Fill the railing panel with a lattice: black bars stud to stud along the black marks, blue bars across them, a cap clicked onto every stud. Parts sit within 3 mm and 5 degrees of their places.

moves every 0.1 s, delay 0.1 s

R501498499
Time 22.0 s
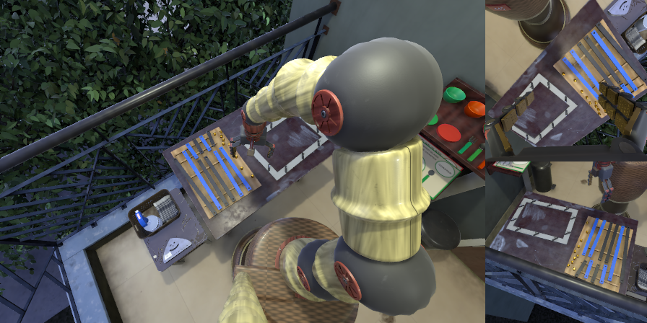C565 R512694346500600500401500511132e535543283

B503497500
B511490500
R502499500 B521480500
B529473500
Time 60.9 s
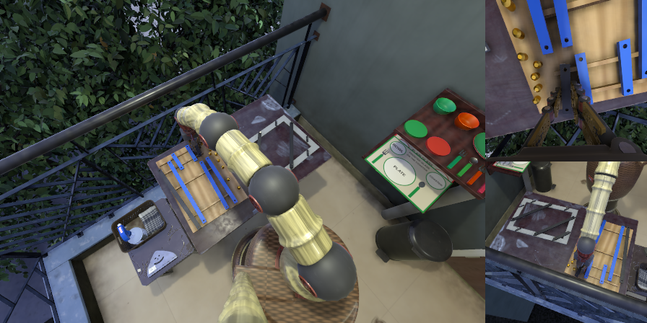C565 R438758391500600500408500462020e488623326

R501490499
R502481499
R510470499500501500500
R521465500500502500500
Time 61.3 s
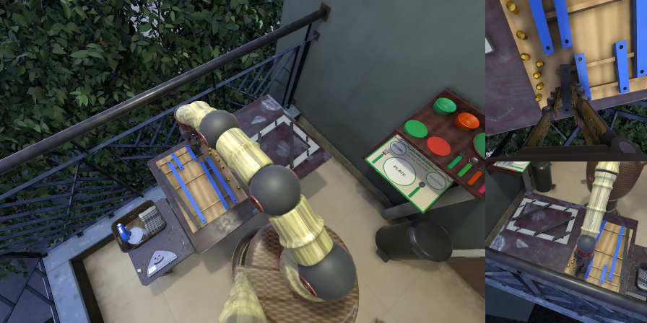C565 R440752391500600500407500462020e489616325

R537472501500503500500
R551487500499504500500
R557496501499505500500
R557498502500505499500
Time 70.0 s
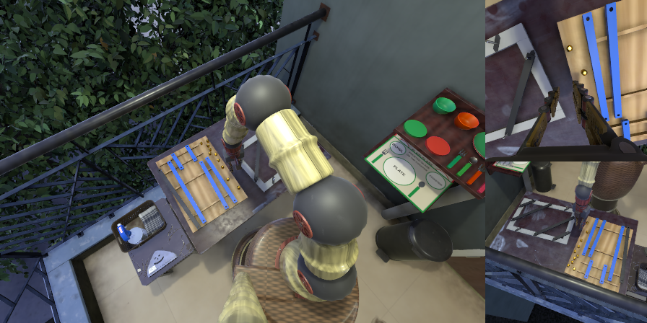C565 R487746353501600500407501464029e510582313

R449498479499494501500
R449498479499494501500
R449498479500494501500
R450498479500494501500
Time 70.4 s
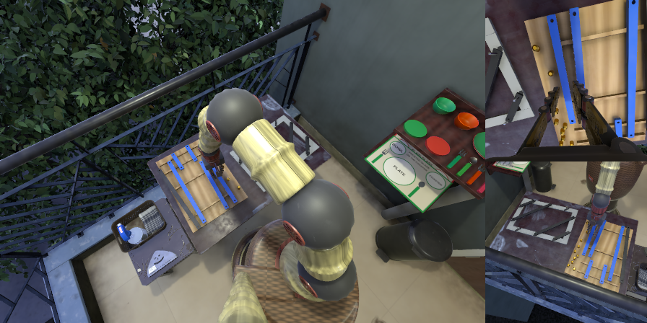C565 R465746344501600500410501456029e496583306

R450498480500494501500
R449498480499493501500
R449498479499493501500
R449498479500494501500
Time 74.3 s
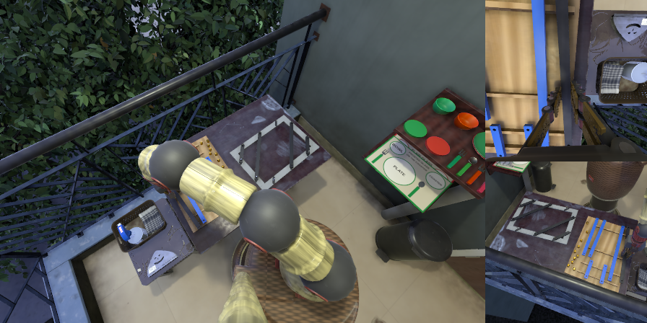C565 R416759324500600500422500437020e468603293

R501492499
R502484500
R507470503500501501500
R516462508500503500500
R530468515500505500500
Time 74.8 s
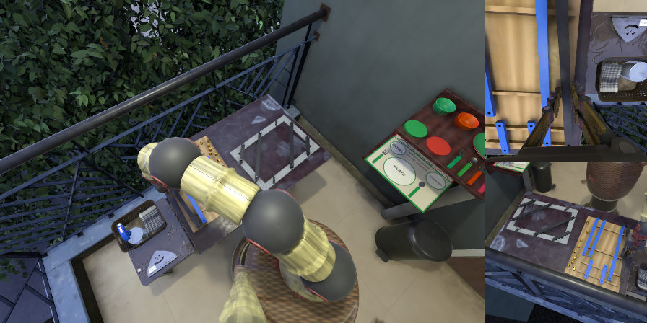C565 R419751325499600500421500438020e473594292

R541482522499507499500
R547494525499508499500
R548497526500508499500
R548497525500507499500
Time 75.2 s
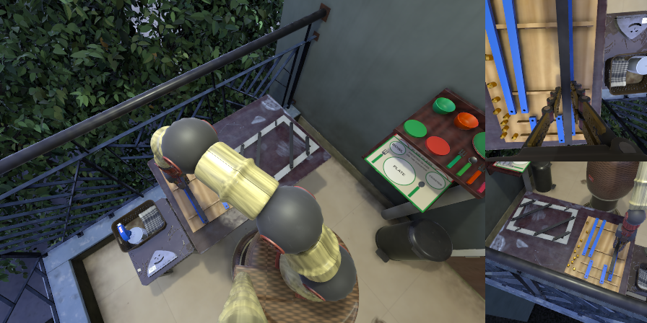C565 R435746335499600500415499447020e483588299

R548496525500507499500
R548496525500508499500
R548497524500508499500
R547496525500508499500
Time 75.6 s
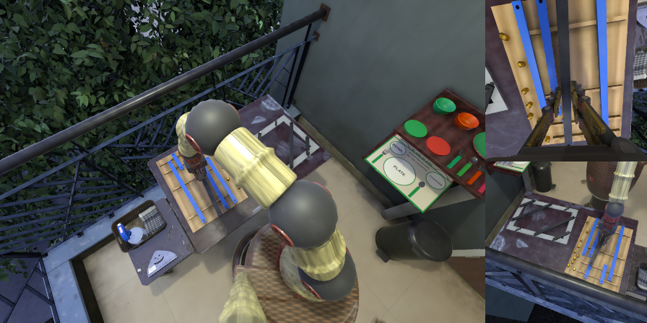C565 R456746346499600500410499457020e494585307

R548497525500508499500
R548497525500508499500
R548497525500508500500
R548496526500508500500
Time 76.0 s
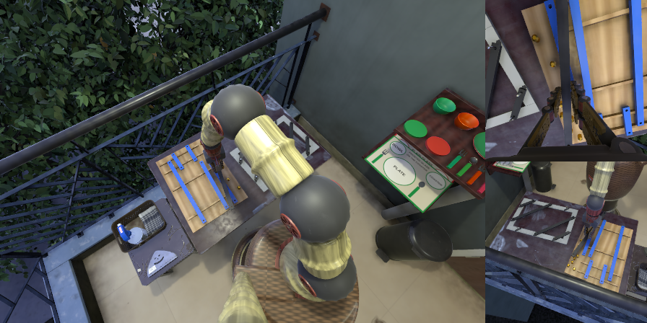C565 R476746356500600500405500468020e506584314

R548496525500508499500
R548497525500508499500
R548497525500508499500
R548497525500508499500
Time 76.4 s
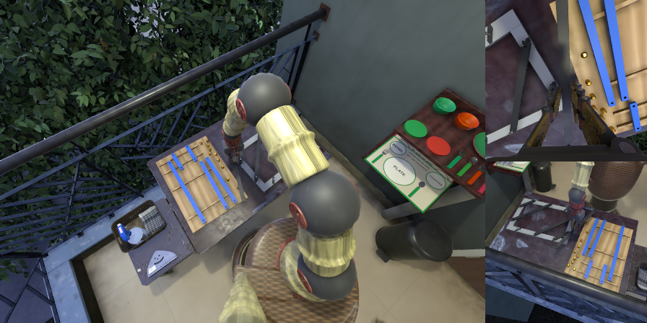C565 R497746367499600500402499480020e519584321

R547496526500508499500
R547496526500508500500
R548496525500508500500
R548497525500508499500
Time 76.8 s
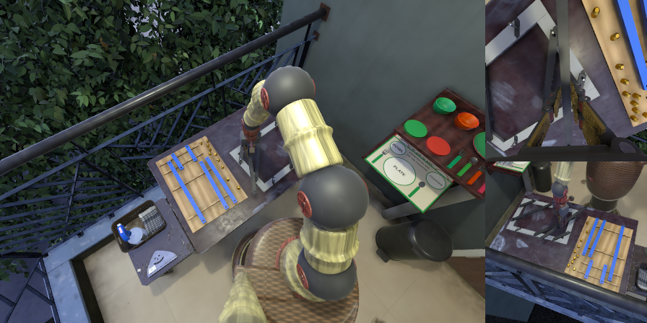C565 R517746378499600500400499492020e532586327

R548496526500508499500
R548496526500508499500
R547497525500507500500
R542500522500506500500
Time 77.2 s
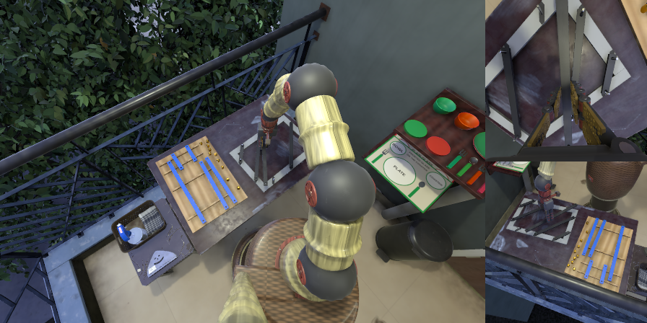C565 R537746389500600499400500504020e545589331

R535502519501506499500
R523506511501504499500
R511509505
R503509501500501500500
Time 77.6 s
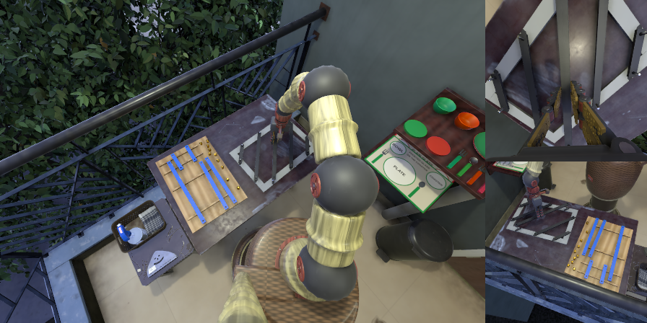C565 R550749396500600500401500511020e550594334

R501506500
R501501500
hold
hold
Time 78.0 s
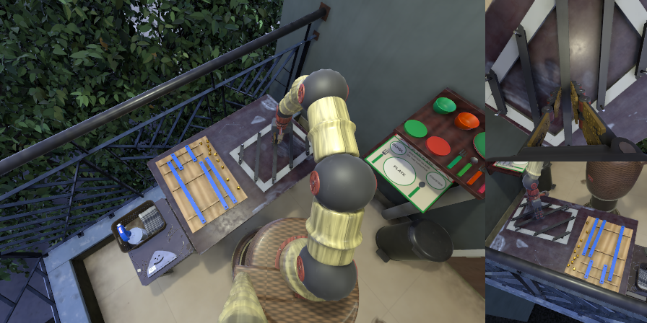C565 R550752396500600500401500511020e551596335

R500497499499500500500
R500497499
hold
hold
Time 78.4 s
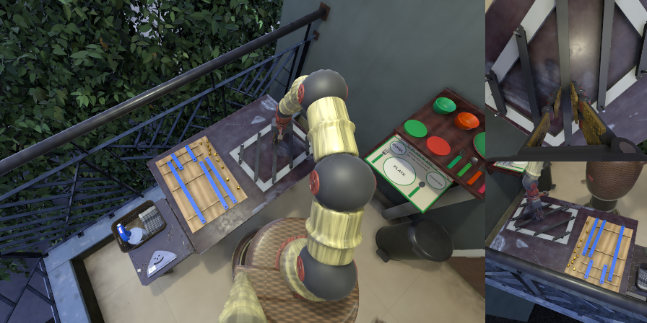C565 R550753396500600500401500511020e551597335

R501499499
R501502499499499500500
R501503499
R500501500
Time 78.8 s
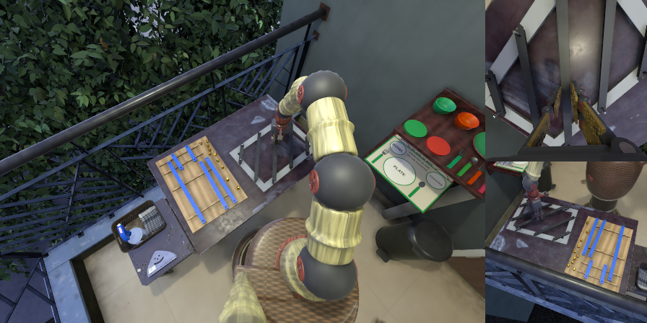C565 R550754396500600499401500511020e551598336

R500499500501500500500
hold
R501496499
hold
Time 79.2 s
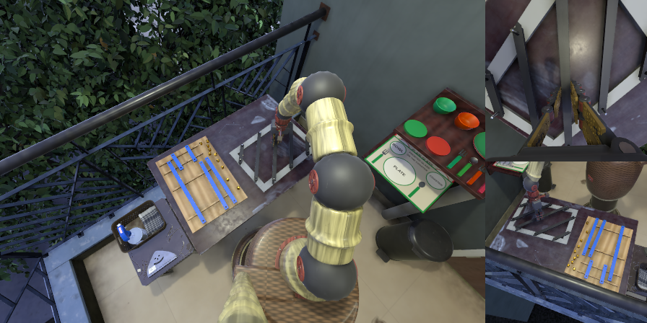C565 R550755397500600500401500511020e551599336

hold
hold
R500503499
R500509499
R501511499
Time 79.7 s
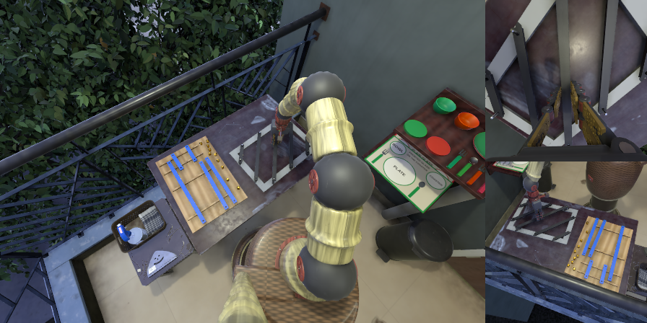C565 R550757397500600500401500511020e550601337

R501510499500500500510
R501505499500500500508
hold
hold
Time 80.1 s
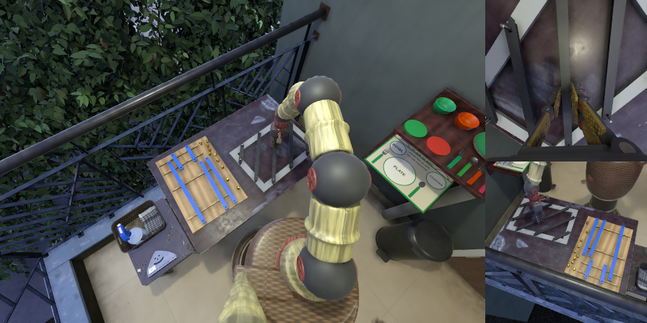C565 R550761397500600500401500511023e550604338

hold
hold
hold
hold
R500492499
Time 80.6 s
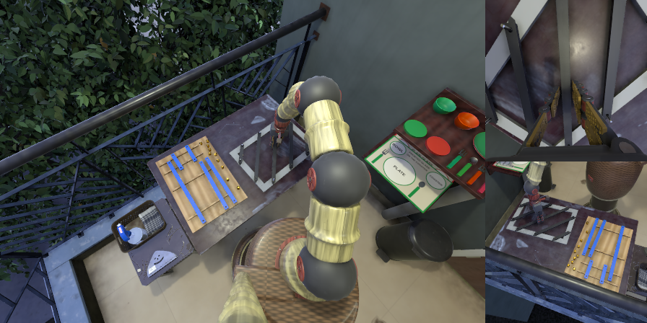C565 R550761397500600500401500511028e550604338

R500484499
R498471497
R493464492500498500500
R479468485500495500500
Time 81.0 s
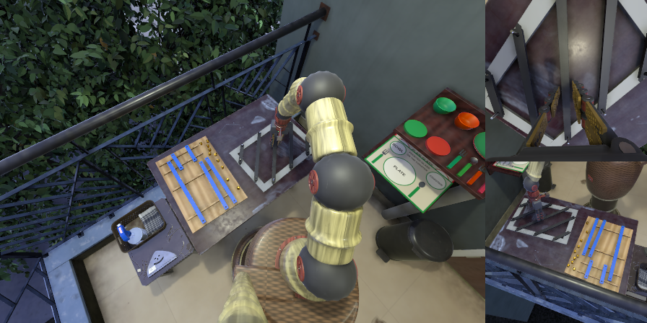C565 R549751396500600500400500510028e549595334

R466481475499493500500
R459492470499492500500
R458496470500491500500
R458498469500491501500
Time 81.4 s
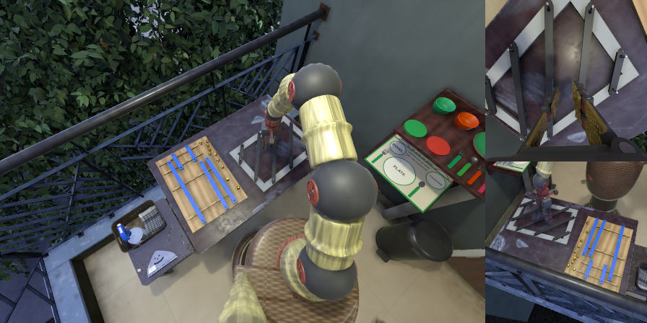C565 R533746385501600500400501498028e539587329

R458499469500491501500
R458499470499491501500
R458499469499491501500
R458498470500491501500
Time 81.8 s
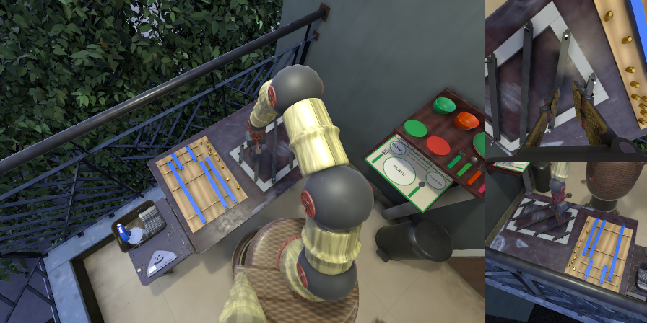C565 R514746372500600500401500484028e528584324

R458498469500491500500
R458498469500491500500
R458498469499491501500
R458498470499491501500
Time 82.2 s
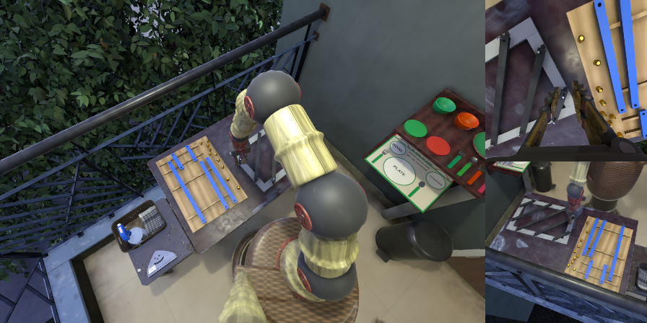C565 R496746359501600500404501471028e515582317

R458498470500491501500
R458499470500491501500
R458498470499491501500
R460499471499491501500
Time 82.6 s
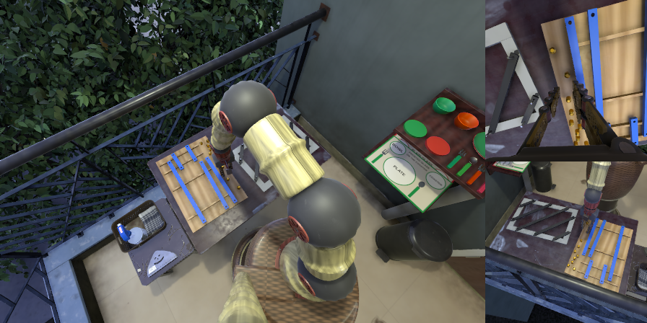C565 R477746346501600500409501458028e503581309

R463501473500492501500
R472507479500494501500
R482512486499496501500
R492512493
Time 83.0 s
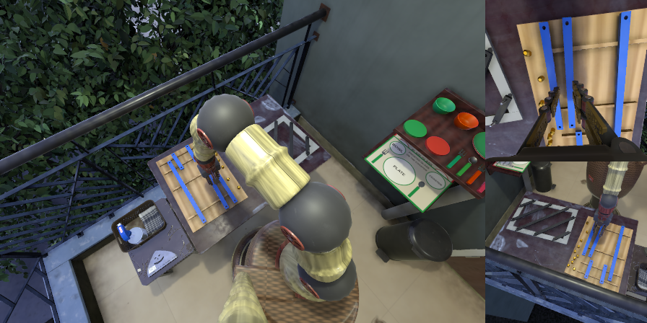C565 R465749338501600500414501449028e494584305

R498510498
hold
R501500499
hold
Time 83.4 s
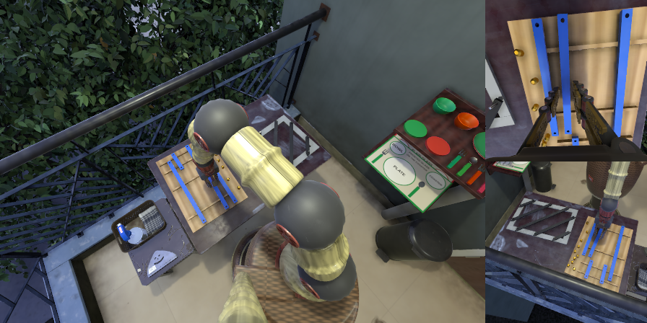C565 R464752337500600500414500449028e493587305

hold
R501504499
R501509499
R502512499
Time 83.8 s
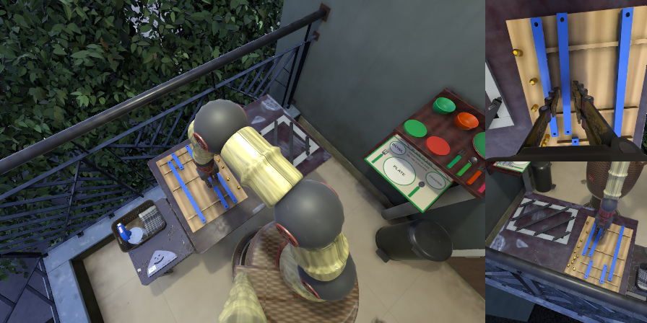C565 R464755337500600499414500449028e492589306

R501512500501500500491
R501509499
R500503499
hold
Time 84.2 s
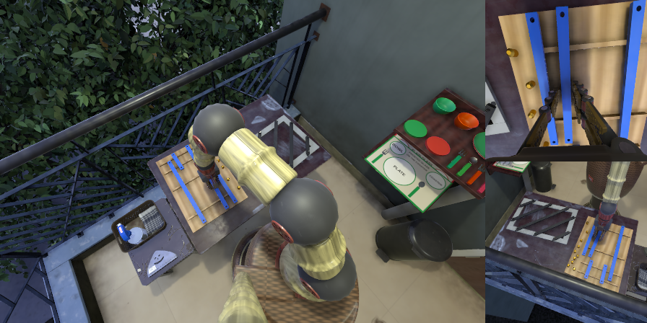C565 R464759337500600500414500449023e491592307

hold
R501498499500500500492
hold
hold
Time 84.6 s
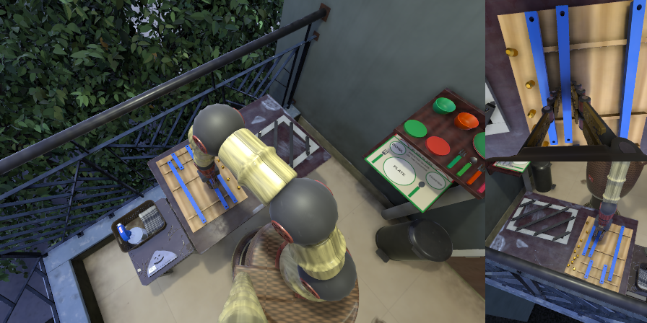C565 R464759337500600500414500449020e491592307

hold
hold
hold
hold
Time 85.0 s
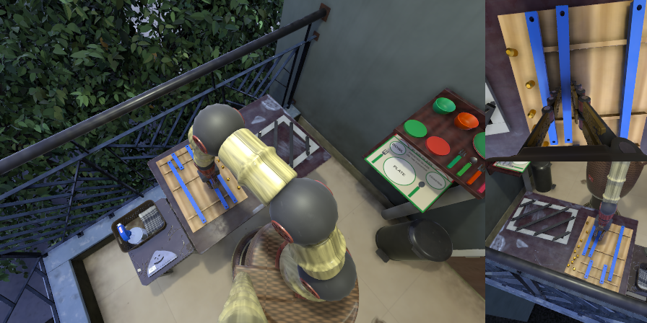C565 R464759337500600500414500449020e491592307

hold
R500492499
R501484500
R506472502500498501500
R514464505500495500500
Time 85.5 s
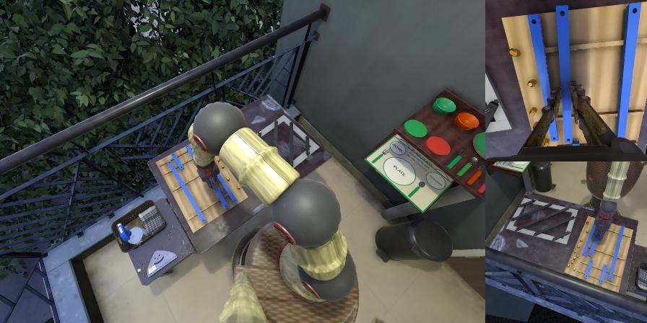C565 R466753337500600500415500448020e494587305

R528470512500490500500
R540483517500485500500
R547494519500483500500
R548496521500483499500
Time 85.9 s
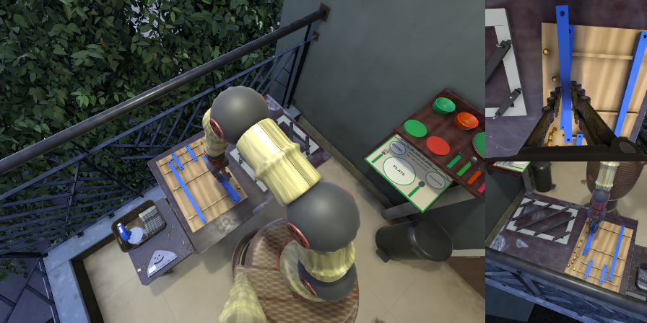C565 R480746344499600500427499432020e505580309

R548497521500483499500
R547497520501483499500
R548497520501483499500
R548497520501483499500
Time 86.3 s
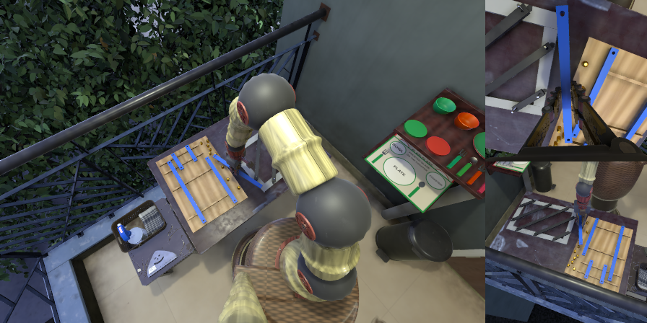C565 R500746353500600499447499415020e518580315

R548498520501483500500
R548498520501483500500
R548498521500483499500
R546498520500484499500
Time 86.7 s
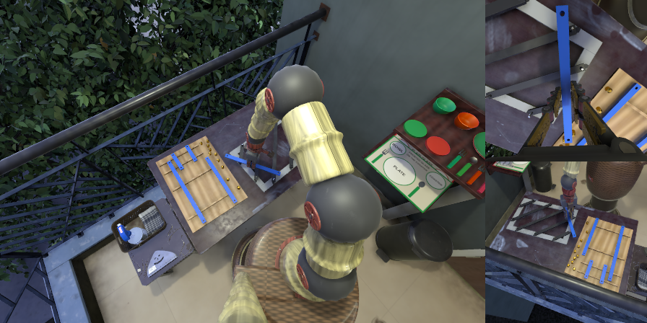C565 R521746361499600499471499404020e531580321

R540500517501486499500
R533503514501488499500
R521507509501493499500
R510510505501497499500
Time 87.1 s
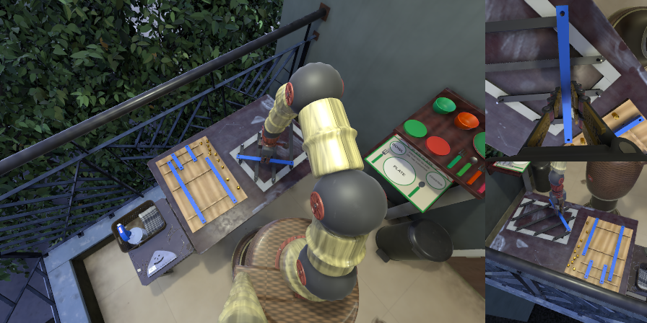C565 R534748367499600499488499401020e540583324

R503510501
R500507500
R500502499
hold
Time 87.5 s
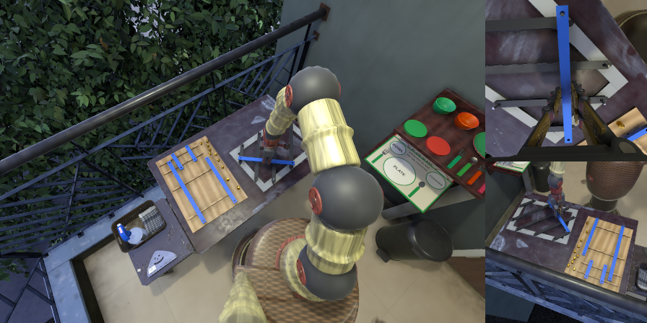C565 R535753368500600500489500401020e540587326

hold
R501500499
R501503499
R501504499
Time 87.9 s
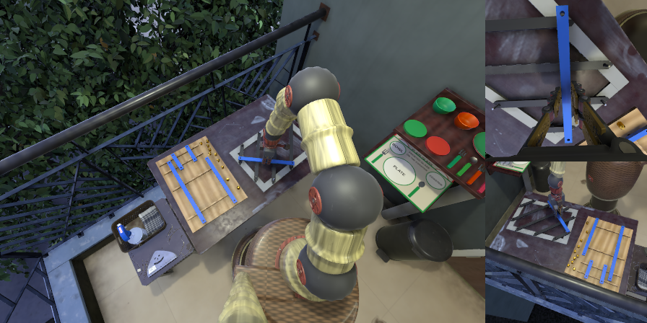C565 R535754368500600500489500401020e540588327

R501502499
R501500499
hold
hold
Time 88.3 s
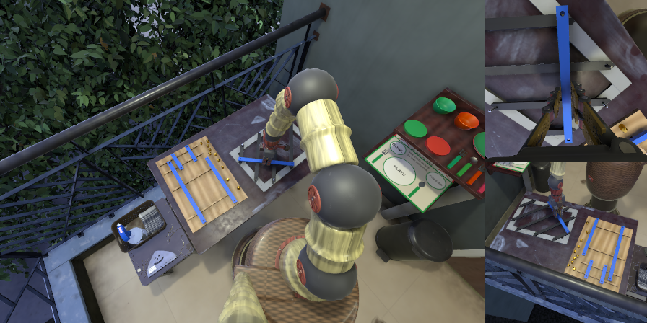C565 R535755368500600500489500401020e540589327

R500501499
R500505499
R501507499
R501506500500500501510
R501503499500500501508
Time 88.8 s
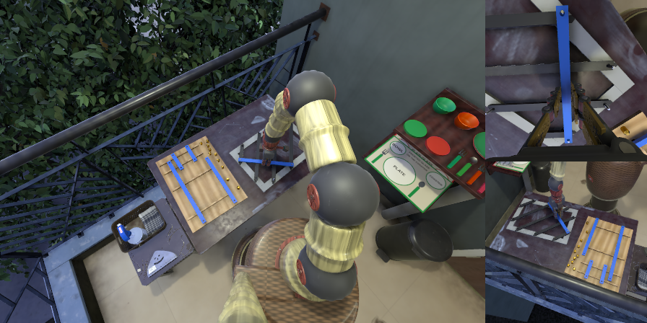C565 R535758368500600500489500401020e540592329

R501499499500500500500
hold
hold
hold
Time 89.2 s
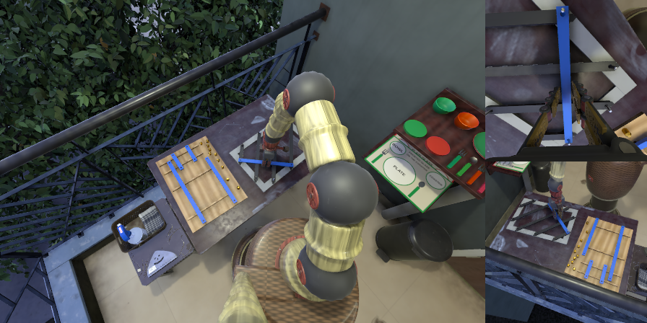C565 R535759368500600500489500401028e540592329

hold
hold
R500491499
R499482499
R491471500500502500500
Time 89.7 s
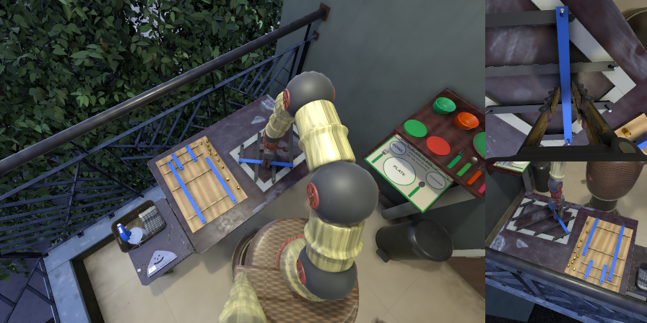C565 R535757368500600500489500401028e540589327

R481466502500505500500
R464474505500509500500
R451487506500512500500
R445496507500513500500
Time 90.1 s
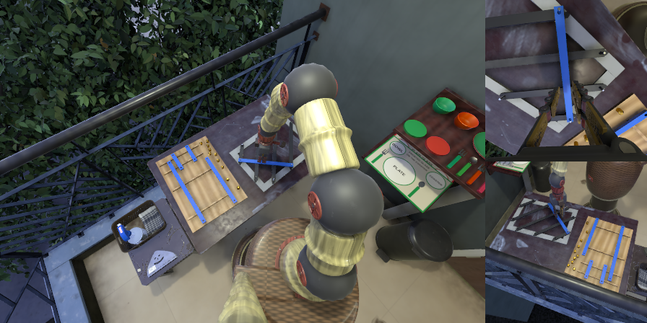C565 R523746370500600500479500402028e531583324

R444498508500513501500
R445499507500513501500
R446498506500513501500
R445498506500513501500
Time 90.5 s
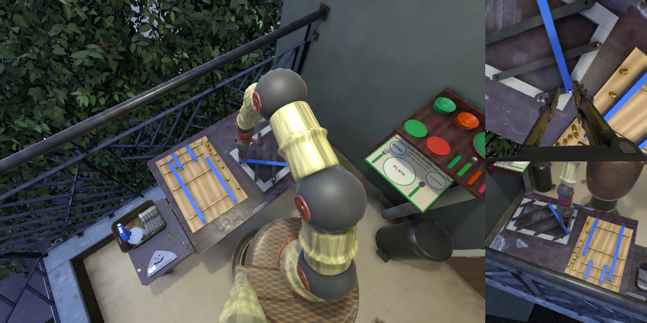C565 R500746373501600500460500408028e517586322

R445498507500513501500
R445498507500513501500
R445498507500513501500
R445498507500513501500
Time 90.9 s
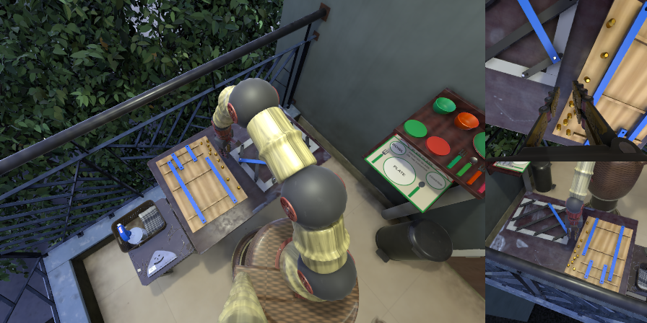C565 R476746376501600499443500418028e504592321

R445498507501513501500
R445498507501513501500
R445498507500513501500
R447499506500513502500
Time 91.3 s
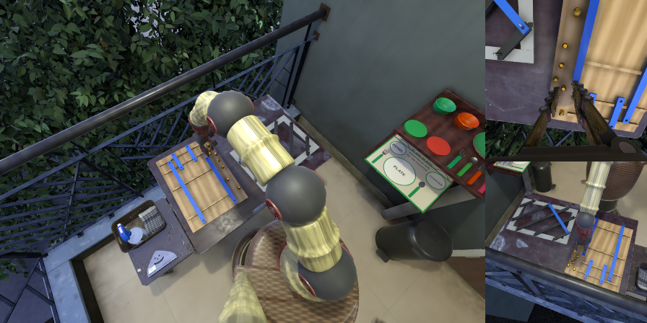C565 R452746380501600500428501431028e492601321

R450500506501512501500
R460505505501510501500
R472510503500507501500
R488512501
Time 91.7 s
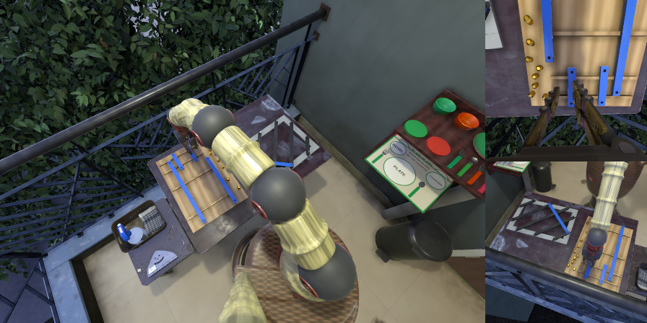C565 R432748383501600500417501444028e484613320

R497510500
R502505498501500501500
hold
R500498499
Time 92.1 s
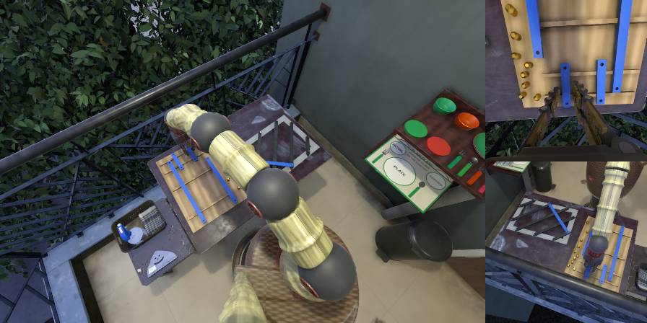C565 R430752383501600500416500445028e484616320

hold
R501499499
R502503499
R502507499
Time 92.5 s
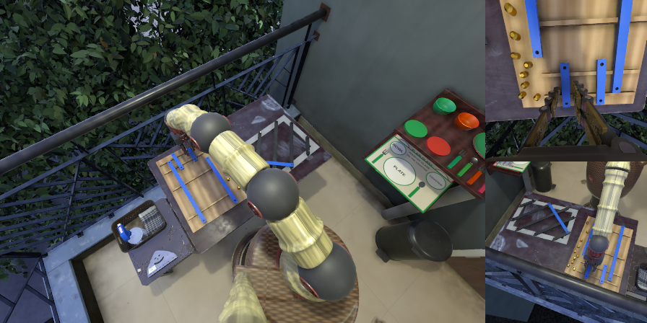C565 R430752383500600500416500445028e483616320

R501512499
R500512499500500500491
R501508499
R501503499
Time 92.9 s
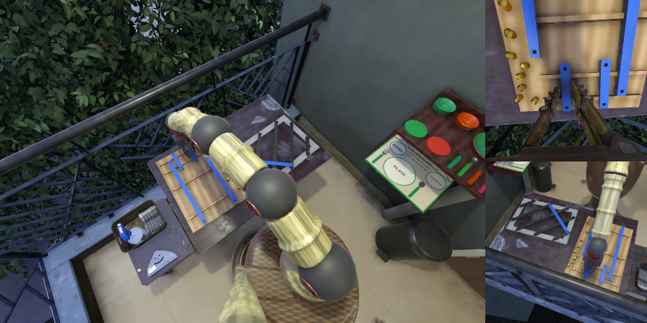C565 R430758383501600499416500445028e483621321

hold
hold
R501498499500500501493
hold
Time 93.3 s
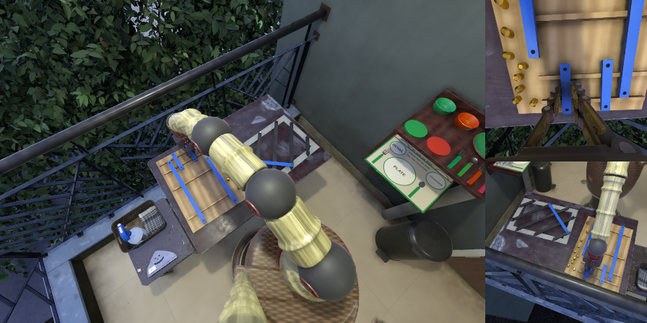C565 R430759383500600500416500445021e483621321

R501498499500500500492
hold
hold
hold
